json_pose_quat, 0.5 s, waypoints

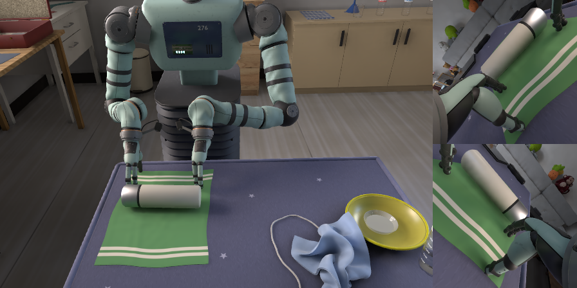R 445 -164 682, 2 0 -100, 100 0 2, 73, tips 13 -3 104, 18 82 105, 3 82 105. L 441 26 685, 2 0 -100, -100 0 -2, 72, tips 12 4 104, 17 -80 107, 4 -82 105. Base. Camera 1252 126 1317, -84 -5 -54, -4 100 -3
{"right": {"position": [0.445, -0.164, 0.682], "rotation": [0.007, 0.706, 0.708, 0.010], "gripper": 0.073, "thumb": [0.013, -0.003, 0.104], "index": [0.018, 0.082, 0.105], "middle": [0.003, 0.082, 0.105]}, "left": {"position": [0.441, 0.026, 0.685], "rotation": [0.008, -0.708, 0.706, -0.005], "gripper": 0.072, "thumb": [0.012, 0.004, 0.104], "index": [0.017, -0.080, 0.107], "middle": [0.004, -0.082, 0.105]}, "base": [0.000, 0.000, 0.000]}

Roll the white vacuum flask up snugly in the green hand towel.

{"right": {"position": [0.445, -0.164, 0.678], "rotation": [0.007, 0.708, 0.706, 0.005], "gripper": 0.072, "index": [0.018, 0.081, 0.106]}, "left": {"position": [0.441, 0.027, 0.677], "rotation": [0.007, -0.708, 0.707, -0.005], "gripper": 0.074, "index": [0.018, -0.085, 0.104]}}
